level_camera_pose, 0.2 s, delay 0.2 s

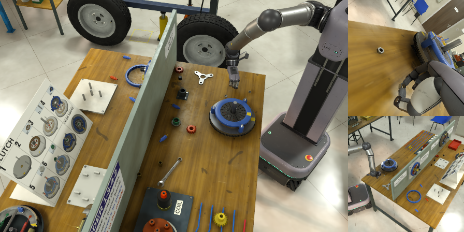R 310 1229 1191, 0 100 -4, 8 -4 -100, 3, tips 15 27 90, 15 48 92, 5 37 54, -8 34 49. Base. Camera 1244, 0 78 63, 100 0 0
R578807548500600496508496400003t500500500i500500500m500500500r500500500 B500500500

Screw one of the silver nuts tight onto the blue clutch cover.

R577799548500600496508495400000t501506498i501494497m500501499r500501498
